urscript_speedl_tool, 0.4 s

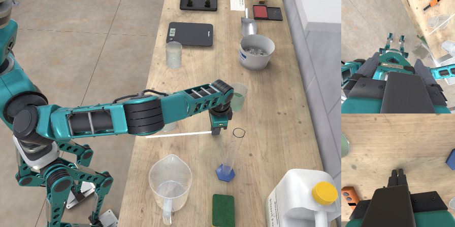R 148 839 548, 3 100 0, 7 0 -100, 6. L -314 385 726, 0 100 0, 63 0 -78, 94. Camera 1763, -1 80 60, 100 2 0

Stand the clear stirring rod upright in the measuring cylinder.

speedl(in_tool([-0.025, 0.015, -0.188, 0.04, 0.49, -0.24]), a=5) # right
rq_move(255) # right
speedl(in_tool([0.000, 0.000, 0.000, 0.00, 0.00, 0.00]), a=5) # left
rq_move(0) # left
